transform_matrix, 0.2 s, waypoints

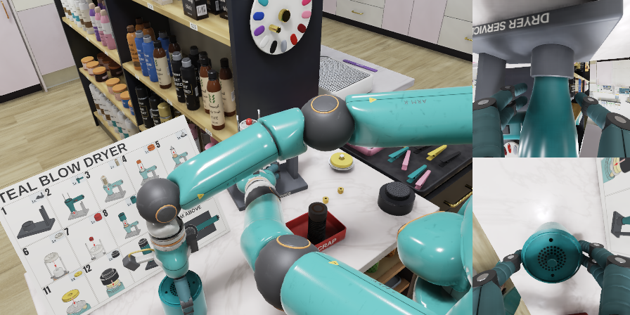R 544 66 74, 1 1 -100, 74 -67 0, 79, tips 0 -48 146, 12 48 147, -12 47 146. L 571 -312 85, 50 -80 -34, 85 53 1, 74, tips 0 46 145, 12 -45 147, -12 -45 147. Base. Camera 197 410 735, 40 -69 -60, -89 -45 -8
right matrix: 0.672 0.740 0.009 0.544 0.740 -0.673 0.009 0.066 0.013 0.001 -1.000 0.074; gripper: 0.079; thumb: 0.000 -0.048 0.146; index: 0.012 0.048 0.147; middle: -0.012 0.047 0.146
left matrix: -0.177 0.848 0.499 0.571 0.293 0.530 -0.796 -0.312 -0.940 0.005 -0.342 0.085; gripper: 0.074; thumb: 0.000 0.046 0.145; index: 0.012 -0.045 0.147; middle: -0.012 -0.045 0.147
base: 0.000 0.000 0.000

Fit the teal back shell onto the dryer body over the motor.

right matrix: 0.673 0.740 0.010 0.544 0.740 -0.673 0.008 0.066 0.013 0.002 -1.000 0.081; gripper: 0.062; thumb: 0.000 -0.034 0.145; index: 0.012 0.038 0.147; middle: -0.012 0.038 0.147
left gripper: 0.075; thumb: 0.000 0.047 0.145
